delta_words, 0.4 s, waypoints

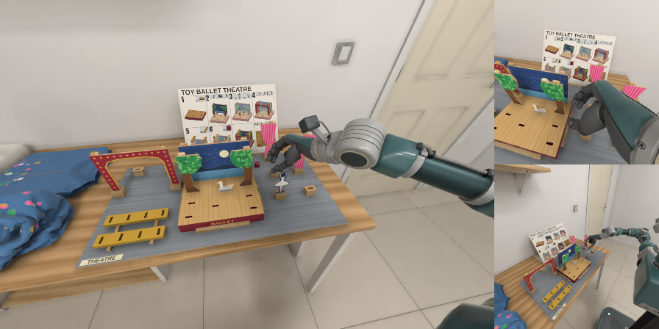R 73 321 388, -57 82 5, -8 -12 99, 26, tips 15 26 125, 24 67 125, 6 67 125, -10 40 66, -21 40 59. Base. Head -17 40. Camera 500, 0 64 77, 100 0 0

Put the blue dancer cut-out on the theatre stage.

R right 34 away 18 tipnear 6 ccw 3 tipleft 15 close 1t500500499i500500500m500500500r500500500l500500500 B500500500 E500500
